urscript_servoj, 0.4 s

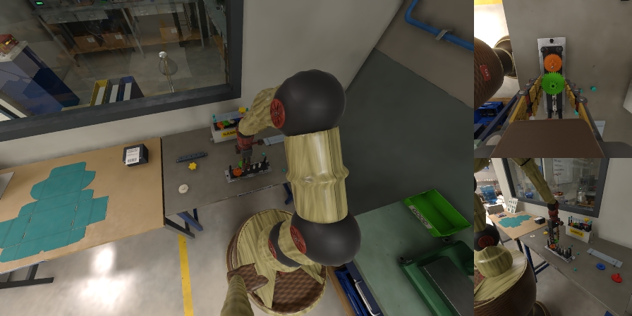R joints 1 1 38 108 0 34 -89, 469 -8 118, -1 0 -100, 100 -3 -1, 51. Torso joints 273. Base. Camera 43 170 891, 51 -17 -84, -31 -95 0
servoj([0.0205, 0.0103, 0.6560, 1.8869, -0.0010, 0.5915, -1.5616])
rq_move(157)
set_torso([0.273])
set_base([0.000, 0.000, 0.0000])

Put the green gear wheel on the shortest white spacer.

servoj([0.0221, 0.0232, 0.6662, 1.8834, -0.0010, 0.5716, -1.5632])
rq_move(175)
